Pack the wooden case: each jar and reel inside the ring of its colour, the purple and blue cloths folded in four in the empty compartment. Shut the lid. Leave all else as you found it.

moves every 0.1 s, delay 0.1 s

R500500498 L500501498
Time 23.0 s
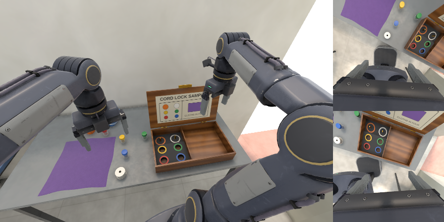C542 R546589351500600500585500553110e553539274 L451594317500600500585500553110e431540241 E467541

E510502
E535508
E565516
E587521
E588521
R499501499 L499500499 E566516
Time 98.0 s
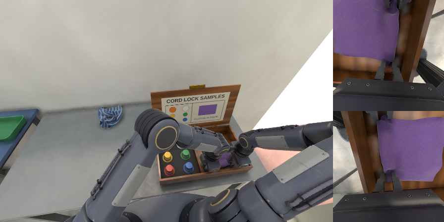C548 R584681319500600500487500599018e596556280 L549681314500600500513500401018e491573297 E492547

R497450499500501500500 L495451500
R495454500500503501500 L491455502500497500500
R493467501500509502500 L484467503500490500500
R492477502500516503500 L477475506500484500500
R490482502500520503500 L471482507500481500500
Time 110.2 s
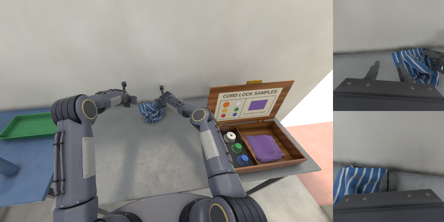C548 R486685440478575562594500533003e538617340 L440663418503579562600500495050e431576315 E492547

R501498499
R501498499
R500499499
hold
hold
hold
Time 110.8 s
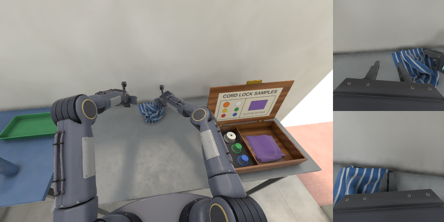C548 R486685440478575562594500533003e539617340 L440663418503579562600500495050e432576315 E492547

hold
hold
R501499498
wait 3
R509500499499501499500 L506505502501499500500
R520499499499503499500 L512509505501498500500
R529499499498504500500e519495500 L519513508502497501500
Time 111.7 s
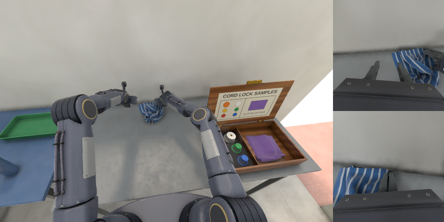C548 R487684440479576562594500533003e539616340 L440664418503578562600500496050e432577315 E492547

R531499498498505500500e521496500 L519513510502497501500
R534499499498505499500 L522515510502497500500
R532498499498505499500 L519513509502496500500
R529499499498504499500 L518513507502496500500
R523499498498504500500 L514510506502497500500
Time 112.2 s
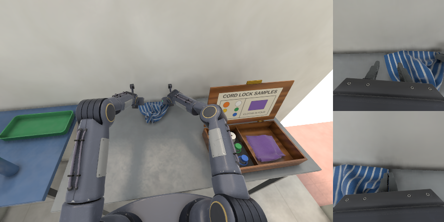C548 R503684440484578561597500525003e549613340 L450671423499577564600500502050e445583319 E492547

R513499498 L508506503
hold
L500500499
R499500499
hold
hold
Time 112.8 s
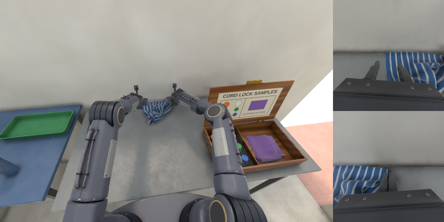C548 R509683439487579560598500521003e553611339 L454673425497576565600500504050e450587321 E492547

L499500499
hold
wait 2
L502506506501500500500
L504513514502499500500
R499501499 L506519520502499500500
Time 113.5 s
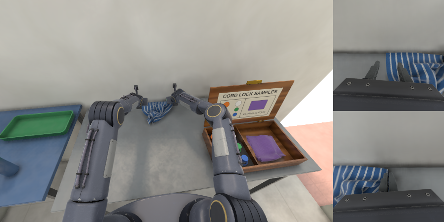C548 R509683440487579560598500522003e553611339 L454674426497575566600500504050e450588321 E492547

L507520522502499500500
L506518520502499500500
L505515517
L503510511
L501507505501500500500
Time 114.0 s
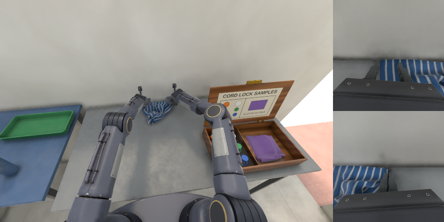C548 R509683439487579560598500522003e553611339 L457683437496574568600500506050e452607326 E492547

L500505503
L499505502
hold
hold
hold
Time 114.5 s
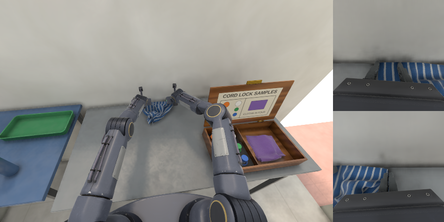C548 R509683439487579560598500522003e553611339 L457686439496573568600500506050e452614326 E492547

L500502499500500500490
L500502499500500500490
L500502498500500500490
R500500499
hold
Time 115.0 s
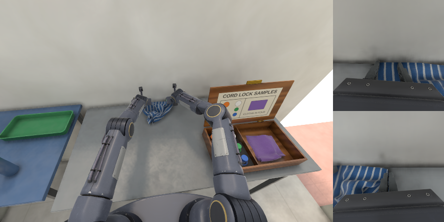C548 R509683440487579560598500522003e552611339 L457686440496573568600500506048e452615326 E492547

L500502498500500500492
hold
hold
hold
L499502498499500500490
L499502498499500500490
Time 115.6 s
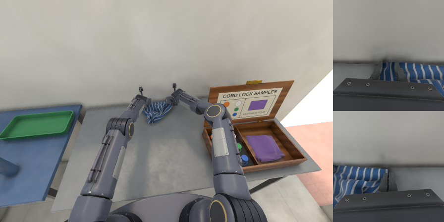C548 R509683440486579560598500522003e552611339 L458686440496573569600500506026e452615326 E492547

L499502498500500500493
hold
hold
hold
L500502498499500500492
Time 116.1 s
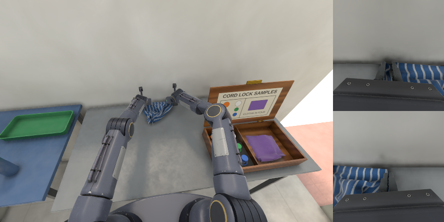C548 R509683440486579560598500522003e553611339 L457686440496573568600500506016e452615326 E492547

L500502498499500500492
L500502498500500500495
hold
hold
hold
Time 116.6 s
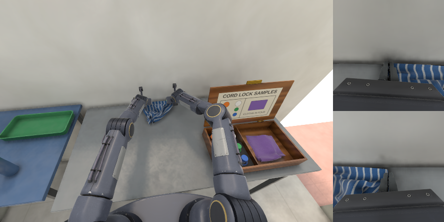C548 R509683440487579560598500522003e552611339 L457686440496573568600500506002e452615326 E492547

hold
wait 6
L499500497
L499499497
L500498498
hold
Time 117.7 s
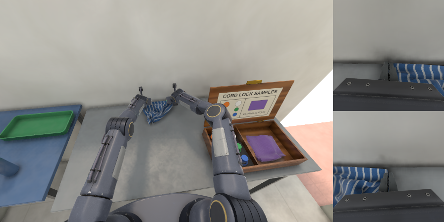C548 R509683440486579560598500522003e553611339 L457685439496573568600500506002e452614326 E492547

L500499498
hold
hold
hold
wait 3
R500491494 L500490492
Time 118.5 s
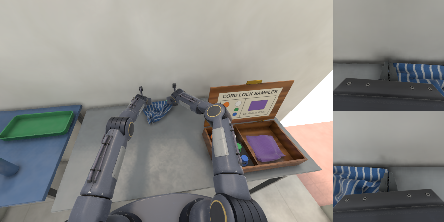C548 R509683440486579560598500522003e553611339 L458685439496573568600500506002e452614326 E492547

R499480488501501499500 L499479485499499500500
R500465482501502499500 L499464476498498500500
R499459477501503500500e512460491 L499458470497498500500
R499454475500503500500 L500452468498498499500
R499454474500503500500 L499452467497497500500
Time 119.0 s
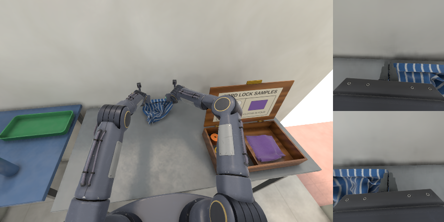C548 R509669432489578561598500519003e557598336 L457670430495575566600500508002e453593322 E492547

R499455473500503500500 L499454465497497500500
R499458471500503500500 L499455464497497500500
R499458467500503500500 L500456461497498500500
R500461463499502500500e511466477 L500459459497499500500
R500462459498501500500e513468475 L500461456497499500500
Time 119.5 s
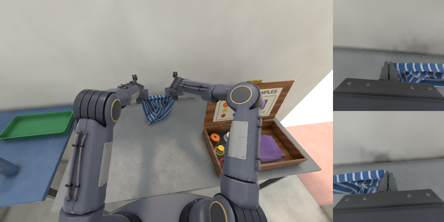C548 R508646418492578562599500514003e561576327 L457647412492577563599500512002e454566308 E492547

R500464456497501499500e513470474 L500464454496499500500
R500466453497501499500 L500466452496500499500
R500469452496500499500 L500469451497500499500
R500471451496500500500 L500471451497500500500
R501471449496500500500 L501471450496500500500
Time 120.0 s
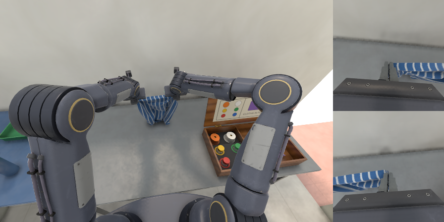C548 R508628395493581558599500513003e568559312 L457629388493581559599499513002e451546287 E492547

R501474448497500500500 L501474448496500500500
R501478446496499499500 L501478446496500500500
R502483444496500499500 L502483444496500500500
R503487443496500499500e509483459 L503487443496499500500
R504493442496500499500e508486458 L503492443497499500500
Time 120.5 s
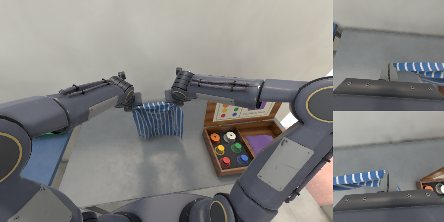C548 R509617368493584554599500513003e572546292 L458617361494584553599500512002e442536264 E492547

R505497441496500500500e506486454 L505496441496500500500
R505500441496500500500 L505500441496500500500
R505503441496500499500 L505502442496500500500
R505504442496500499500 L505504442496500499500
R504503445496499500500 L504503445
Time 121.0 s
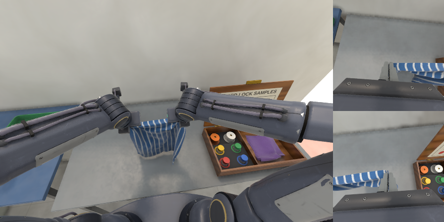C548 R512616338494587549599499513003e574539268 L460616332494587548599500512002e425535244 E492547

R504503455496499500500 L504503455497499500500
R502502468 L503502468
R501502484498500500500 L502501485
L501501495
L500501500
